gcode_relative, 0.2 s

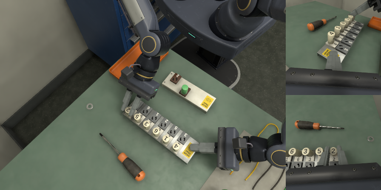R 575 171 66, 67 18 -72, 26 -97 0, 20. L 495 389 36, 58 -66 -48, -75 -66 -1, 0. Camera 671 431 737, -22 -36 -91, -77 63 -7

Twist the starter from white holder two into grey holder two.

T1 G91 G1 X0.1 Y-0.6 Z0.0 A0.1 B0.0 C8.4 S0.0
T2 G91 G1 X0.0 Y0.0 Z0.0 A0.0 B0.0 C0.0 S0.1
